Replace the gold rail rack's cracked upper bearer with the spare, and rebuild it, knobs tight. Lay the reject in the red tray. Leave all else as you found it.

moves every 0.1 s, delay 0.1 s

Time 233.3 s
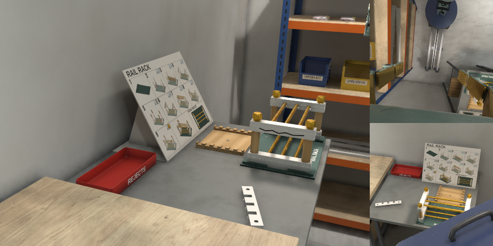C518 R684541666500600500461500408176e764381622

hold
B501500502
B505500508
B511500517
B518500526
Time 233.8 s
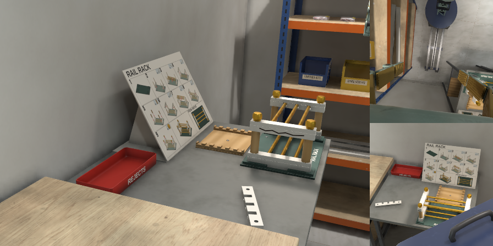C518 R681541663500600500463500407176e762381621

B524500535
B529499543
B534497550
B540496557
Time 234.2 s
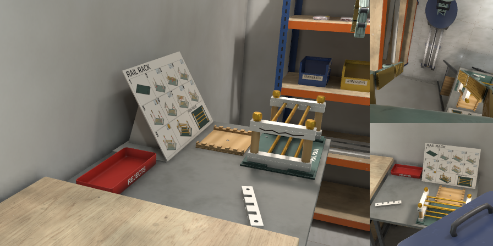C518 R665541652500600500472500404176e752381619

B545494564
B550491570
B553488574
B557484578
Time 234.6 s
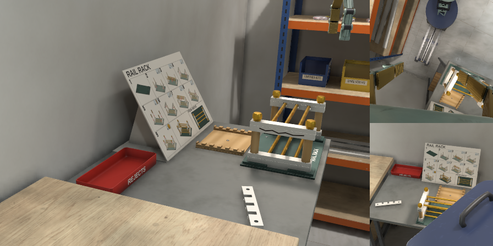C518 R635541626500600501494501400176e725381611

B559479582
B560475585
B560472586
B558468586
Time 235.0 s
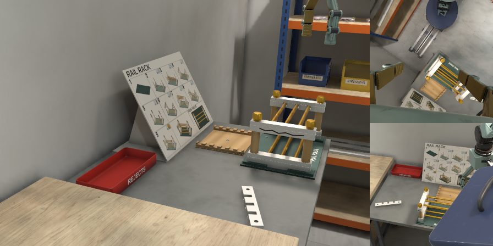C518 R609541597500600501518501402176e699381604

B555464586
B552461585
B548459583
B542459579
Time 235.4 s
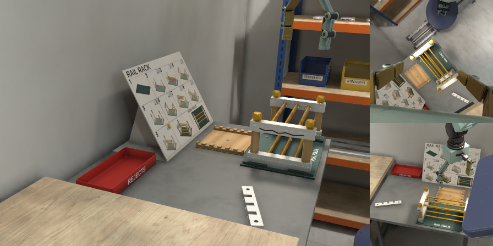C518 R594541571500600501539501408176e683381598

B538459576
B533461571
B527463565
B522466559
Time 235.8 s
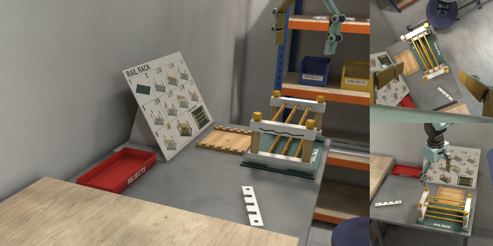C518 R587541547500600501558501418176e667381592

B518470552
B514474545
B511478537
B508483529
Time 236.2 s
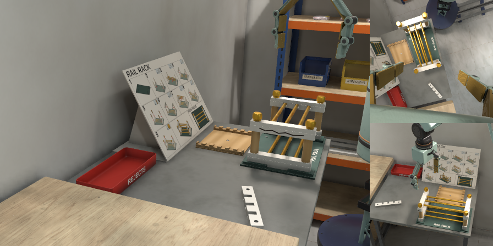C518 R587541532500600501570501428176e659381588

B505488520
B502494511
hold
hold
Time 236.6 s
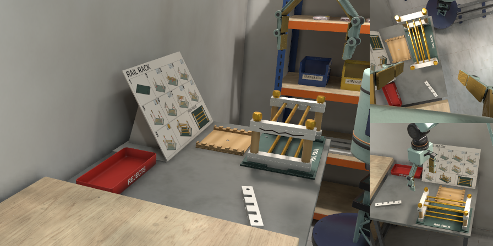C518 R588541528500600500573500431176e657381588

hold
hold
hold
R500501500
R500506500e500506500
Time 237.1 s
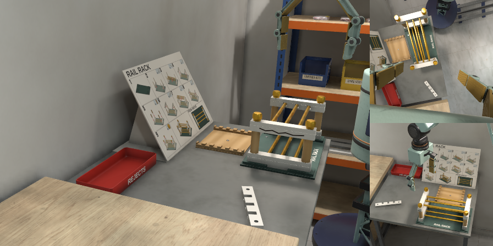C518 R588541528500600500572500431176e657381588

R500513500e500513500
R500519500e500520500
R500524500e499522499
R500527500e498523498
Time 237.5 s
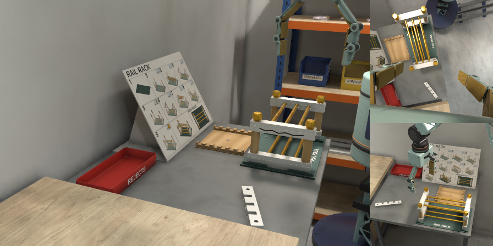C518 R588547528500600500572500431176e657388587

R500525500e499522499
R500522500e500521500
R500521500e501521500
R500521500e501521500
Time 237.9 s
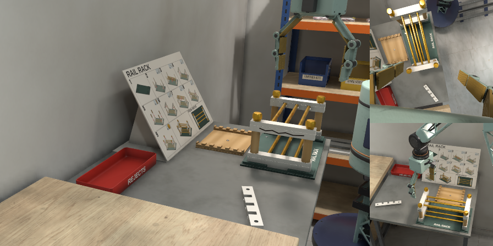C518 R588557528500600500572500431176e656397587

R500521500e501521500
R500520500e501521500
R500521500e500521500
R500521500e500521500
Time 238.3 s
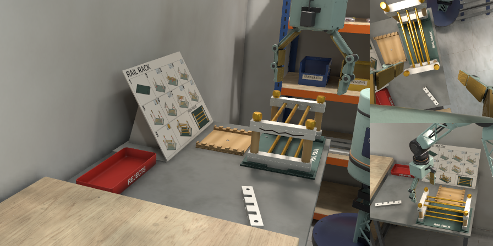C518 R588566528500600500572500431176e656406587

R500521500e500521500
R500521500e501521500
R500517500e502520501
R500511500e504516502
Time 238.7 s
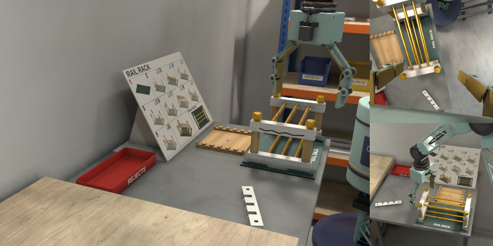C518 R588574529500600500572500431176e656413587

R500504500
hold
hold
hold
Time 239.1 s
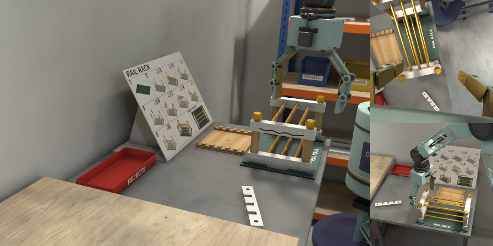C518 R588577528500600500572500431176e657417588

hold
R501498499500516500460
R501496498500531500460
R501495497500538500460
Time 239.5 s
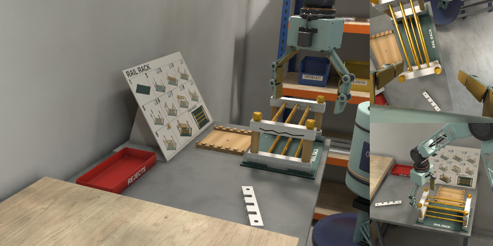C518 R588577528500600500567500426176e657417588

R500497497500538500460
R501498497500538500460
R501498497500538500460
R501498496500538500460
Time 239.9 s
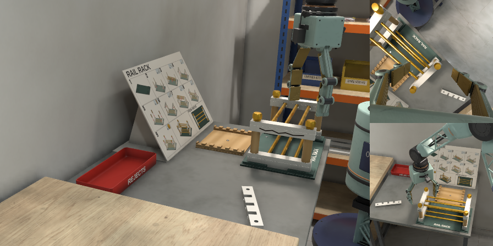C518 R589575527500600500510500400127e658416588

R501498496500538500460
R501499496500538500460
R501499497500537500460
R501500497500537500467
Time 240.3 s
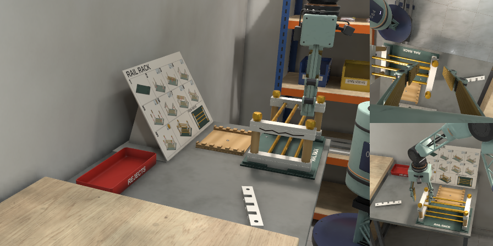C518 R589574525500600500455500411070e659417587

R502500496499538500500
R502500496499538500500
R501500496500538500500
R501500496500538500500
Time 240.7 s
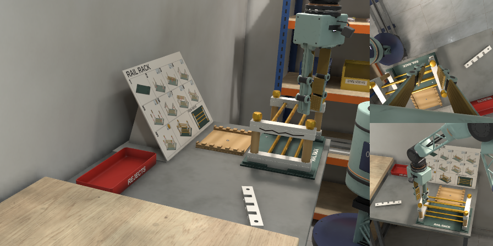C518 R590574524500600500415500448044e659417587

R502501496500538500500
R502502496500538500500
R501504496500537500500
R501506497500530500500
